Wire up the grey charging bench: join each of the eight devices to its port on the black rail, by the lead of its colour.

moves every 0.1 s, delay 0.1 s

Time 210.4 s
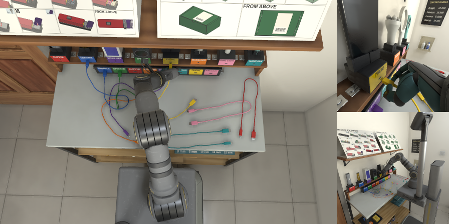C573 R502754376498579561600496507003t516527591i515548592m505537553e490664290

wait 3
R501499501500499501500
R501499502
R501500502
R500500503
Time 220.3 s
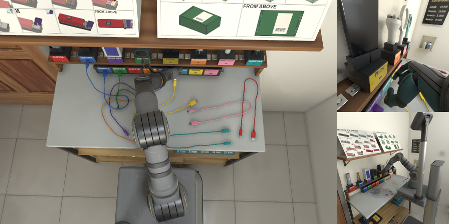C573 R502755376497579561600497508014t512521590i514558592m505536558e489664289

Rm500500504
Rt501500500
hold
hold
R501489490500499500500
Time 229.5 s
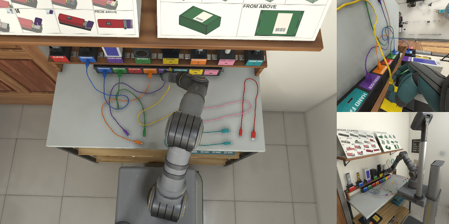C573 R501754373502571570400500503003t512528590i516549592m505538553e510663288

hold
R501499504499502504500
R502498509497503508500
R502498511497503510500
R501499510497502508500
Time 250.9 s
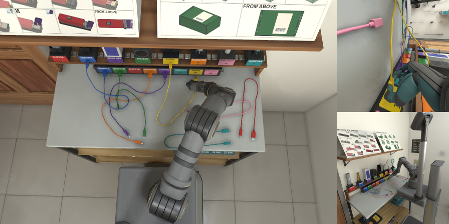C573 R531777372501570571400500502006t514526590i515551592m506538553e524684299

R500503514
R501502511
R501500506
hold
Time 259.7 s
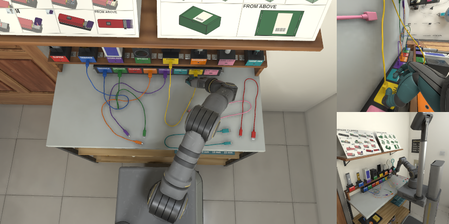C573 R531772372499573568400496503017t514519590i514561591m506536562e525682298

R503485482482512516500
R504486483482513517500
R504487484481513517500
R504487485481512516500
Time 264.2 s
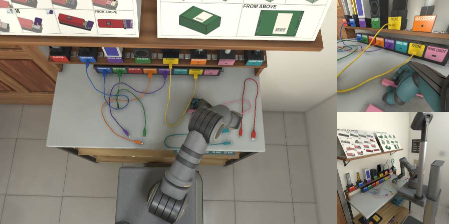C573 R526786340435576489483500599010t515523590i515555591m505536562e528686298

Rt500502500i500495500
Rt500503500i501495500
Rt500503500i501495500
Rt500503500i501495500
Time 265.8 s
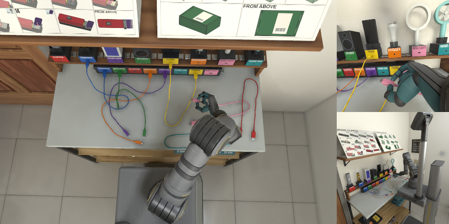C573 R531759344429559539538485591003t515527590i516548592m506536555e526666285

R512474512506523500500
R513474513505524500500t500507497m500501499
R514474514504524499500
R514475513502524499500
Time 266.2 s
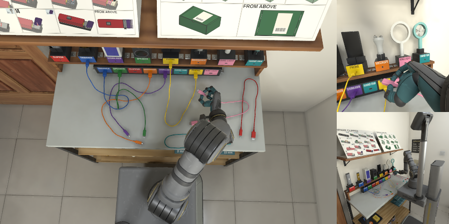C573 R536749349445555563564479574003t514527590i516548592m506537553e521659279

R516476513500524499500
R518478512499524499500
R521482512497524499500t501508496i501491495
R524488511495524500500t502510495i502490494
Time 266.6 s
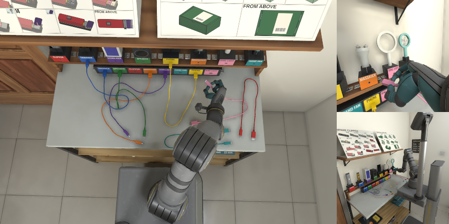C573 R543740355468555577583477551003t514527590i516548592m506537553e514654274

R526496510493523502500t502511495i503489493
R526503508491523504500t502513494i502487492
R524510510489522505500t502514493i502486491
R521517514488521507500t501515492i503486490
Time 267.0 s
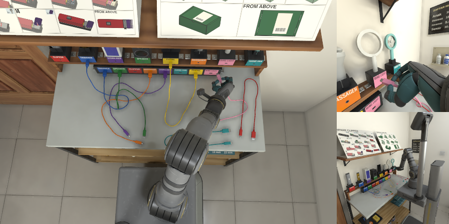C573 R553739358490562577595484526003t514527591i515548592m506537553e510653275

R517523519488519508500
R513527523489517509500
R510526523491513507500
R507523521494509505500
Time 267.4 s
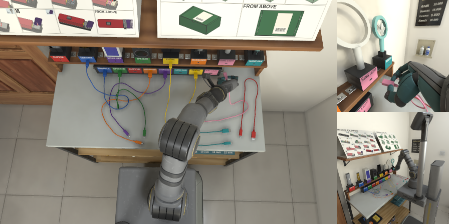C573 R560748365499573568600497504003t513527590i516548592m506537553e504661287

R505516515497505503500
R503508508t502513493i502487491
Rt502508496i501491495m500501499
Rt502506497i501493496
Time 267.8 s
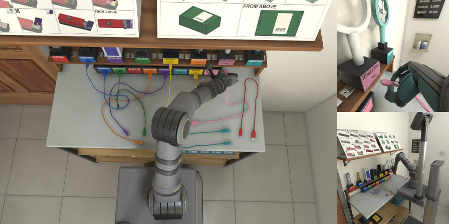C573 R561754370501576565600501498003t513527590i516548592m506538553e502666292

hold
Rt501507497
hold
hold
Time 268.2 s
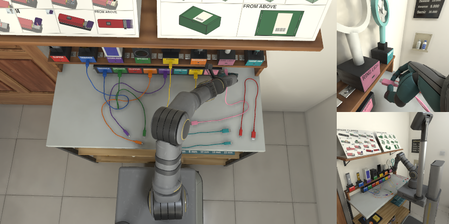C573 R561754370501576565600501498004t514527590i516548592m505538552e502666292

hold
hold
hold
R501500503498503500500
R502499506497506500500e477513511
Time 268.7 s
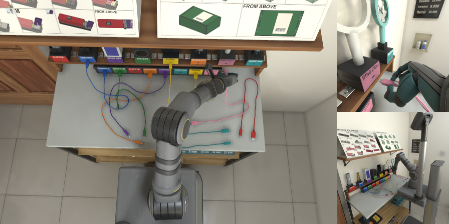C573 R561754370501576565600501498004t514527590i516548592m505538552e500666293

R501498510497508499500
R500498510497508499500
R500500508497506500500
R500500506e507502501
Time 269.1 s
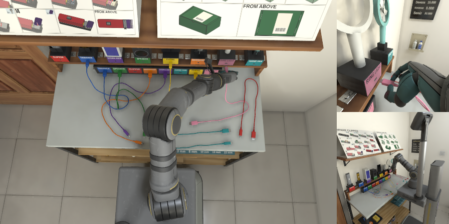C573 R562754373508579561599499488004t514527590i516548592m505538552e498669295

R500500505e502502502
Re500502501
hold
R501500500
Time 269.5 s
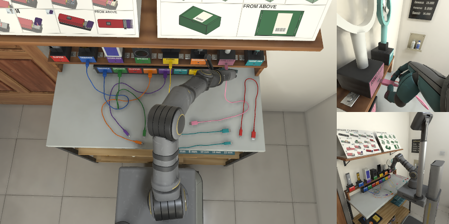C573 R562754375508579560599500487004t514527590i516548592m505538552e499670296

hold
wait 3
R500500500501500501500
R500500501
hold
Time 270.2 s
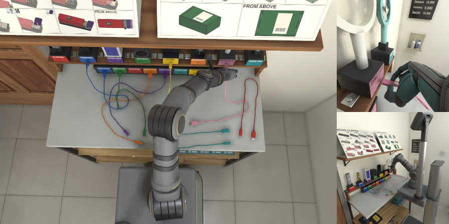C573 R562754375508579561599500487004t514527590i516548592m505538552e499670296

R500500502
R501500503
R501500503
R501500503
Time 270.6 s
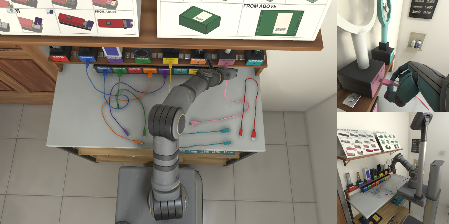C573 R562754376508579561599501487004t514527590i516548592m505538552e499670296

R500500504
Rt502508496i501492495
Rt502510496i501490494
Rt502511495i501489493
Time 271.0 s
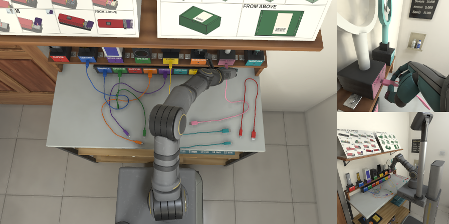C573 R562754376508579561599501487004t513527590i516548592m505538552e500671296

Rt503513494i502488492
Rt503514493i502486491
Rt503515493
Ri503486490
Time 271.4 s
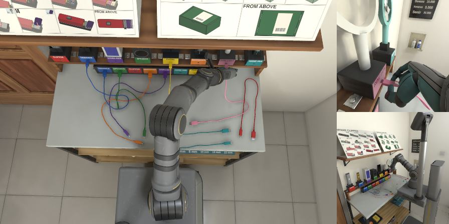C573 R562754377508579561599501487004t513527590i516548592m505538552e500671296

hold
hold
hold
hold
hold
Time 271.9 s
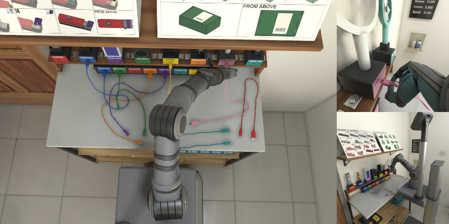C573 R562754377508579561599501487004t513527590i515548592m505538552e500671296

Rt504518490i504483488m500499501
Rt504522485i505479483
Rt504523485
R500500502500499500500t505524484i506477482
R501500503500495501500
R503500503500490502500t505524484i505477481
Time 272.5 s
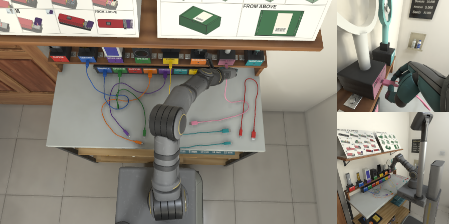C573 R562754377507579561599501487003t513527590i515548592m506537553e500671296

R502500503500491502500
R500501503500497501500
R497500504500510498500
R494500504500519496500
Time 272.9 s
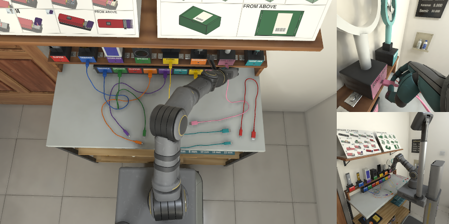C573 R562754377502579562600502494003t512528591i516548593m506537553e501671296

R494501504499517497500
R498502503499507499500
R503501503500491502500
R505500503500480504500
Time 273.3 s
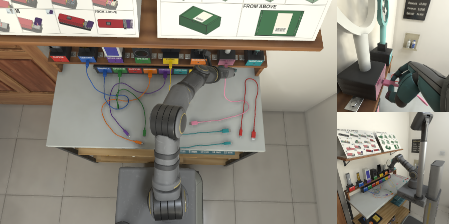C573 R561754377514579560598499479003t512528590i516548593m506537553e501672297

R504500503500483504500
R501501503500493502500
R497500503500508498500
R495500503500519496500
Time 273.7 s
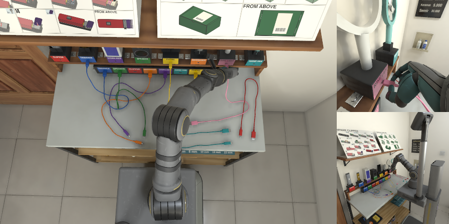C573 R562754377502579561600502494002t512528590i516548593m506537553e502670296

R495500503500517497500
R497501504500507499500
R502501504500491502500e500499500
R505500504500481504500
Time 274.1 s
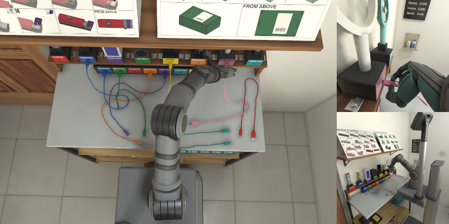C573 R561754377514579560598499479002t512528590i516548593m506537553e501672297

R504500504500483504500
R501501504500493502500
R498500504500508498500
R495500504500519496500
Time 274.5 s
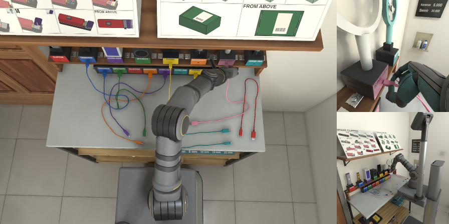C573 R562754378502579561600502494002t512528590i516548593m506537553e501671296

R495501503500517496500
R497501503499508498500
R501501503500497500500
R502501503500490501500
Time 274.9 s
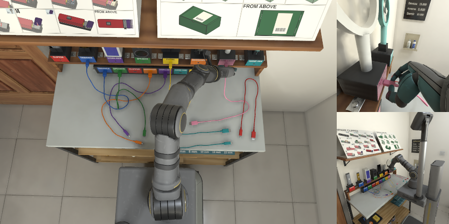C573 R561754378515579560597498478002t512528590i516548593m506537553e500672297

R502501502500491501500
Rt508524484
hold
hold
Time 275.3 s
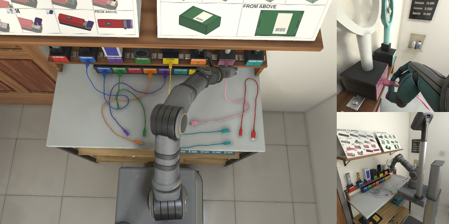C573 R562754378509579561599499486002t512528590i516548593m506537553e501671297

R500500501
R500499499
hold
Rt507522485i505478481m500500499
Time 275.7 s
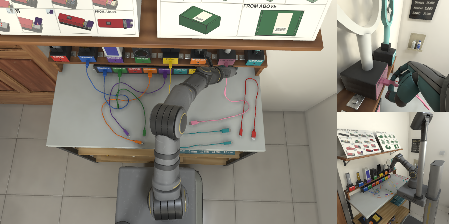C573 R562754378509579561599499487003t513528590i516548593m506537553e500671297

Rt505520488i504480484
R501500500t504517491i503483488m500501499
Rt504514493i503485490
Rt502508497i501492495
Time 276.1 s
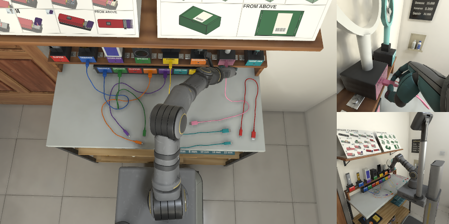C573 R561754378509579561599499487003t514527591i516548593m506538552e500671297

Rt500501500i500499500m500499500
Rt500499500i500501500
Rt500499500i500502500
Rt500498500i500503500
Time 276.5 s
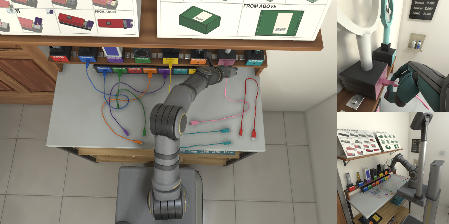C573 R562754378509579561599499487005t513526591i515549593m506537552e500671297

Rt500497500i500503500
Rt500492499i499509499m500499504
Rt500492500i499510499m500499505
Rt500496500m500500505
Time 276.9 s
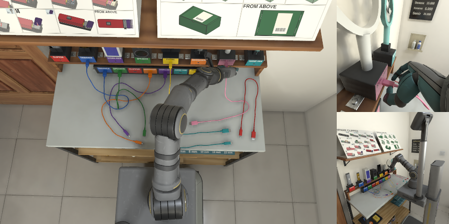C573 R562754378509579561599499487015t513519590i515557592m506536555e500671297

Ri499503499m500500505
R500494494m500500505
R498484484m500500504
R497479478501497500500m500500503
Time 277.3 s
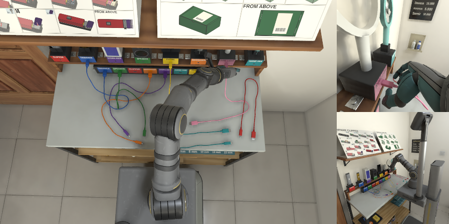C573 R562751375509579561599499487017t513518591i514560591m506536561e500668295

R497482479502492499500
R497488483502489498500e484489488
R497494483501488499500
R496496481501487499500
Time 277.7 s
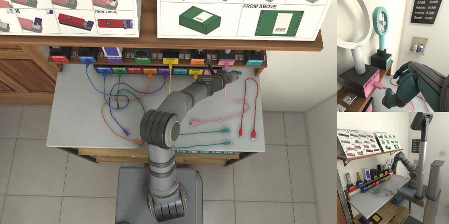C573 R560746368503577563600497499017t513518591i514560591m506536562e496662289

R495496479502482499500
R492494479504478498500
R489494477505475498500
R487496476506473499500
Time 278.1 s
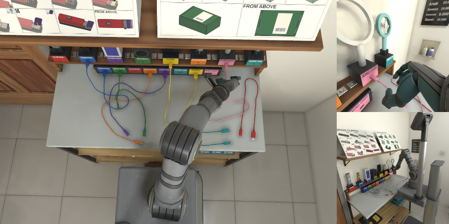C573 R557744360488575565597495523017t513518591i514560591m506536562e511654276

R487499476505471500500
R487501476505470500500
R488503476504471501500
R488505476503471502500
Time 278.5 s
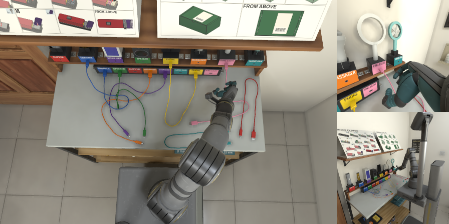C573 R552744350465571561582491557017t513518591i514560591m506536562e522653266

R488508477502471502500
R489510478502471502500
R490512480501471502500
R490515481500471503500
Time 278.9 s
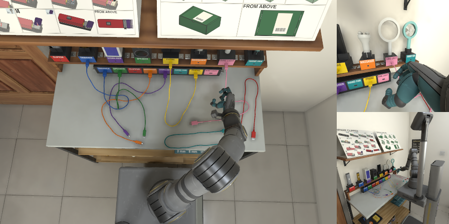C573 R546747341443568546556491582017t513518591i514560591m506536562e530656264

R491519482499471502500
R492522484498471502500
R494525487498471501500
R494527490497472501500
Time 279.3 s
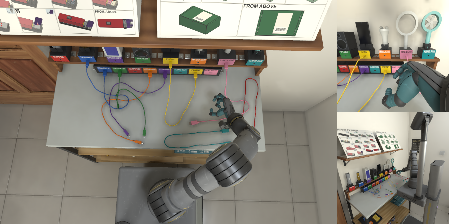C573 R543755334429567520522494597017t513518591i514560591m506536562e539664269

R495530492497472500500
R495532493497472499500
R496532494497475499500
R496529495497478499500
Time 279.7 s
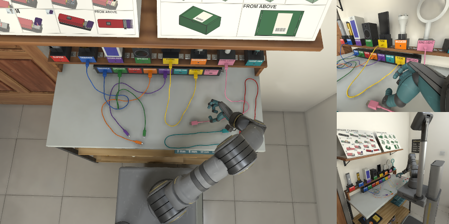C573 R541767330427568491486498599017t513518591i514560591m506536562e545676277

R497526496498486499500
R497522497499493499500
R498514498
R499506499
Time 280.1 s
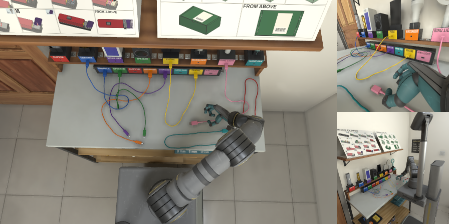C573 R540776328429568480473500596017t513518591i514560591m506536562e547684281

hold
hold
hold
R493503499500502500500
R486507496500504500500
